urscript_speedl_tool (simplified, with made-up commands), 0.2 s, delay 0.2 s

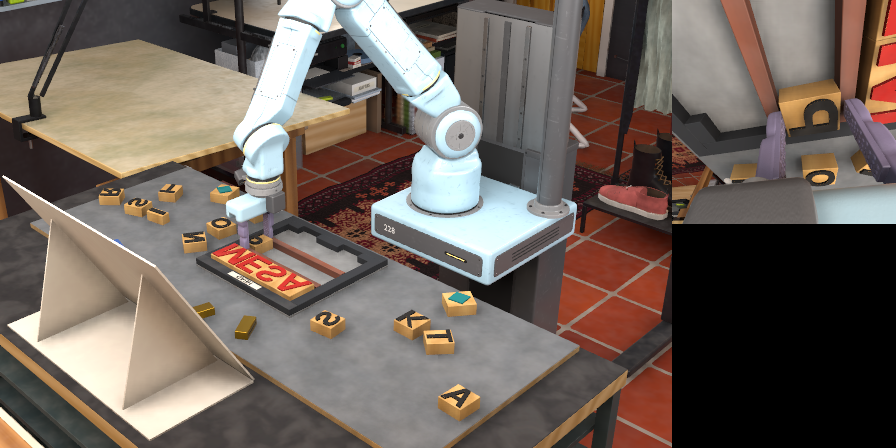R -144 812 1567, 0 100 0, -71 0 -70, 48. Base. Camera 855, -1 45 89, 100 1 0

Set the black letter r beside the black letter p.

speedl(in_tool([-0.003, -0.001, -0.036, 0.00, 0.00, 0.00]), a=5)
rq_move(51)
set_base([0.000, 0.000, 0.00])
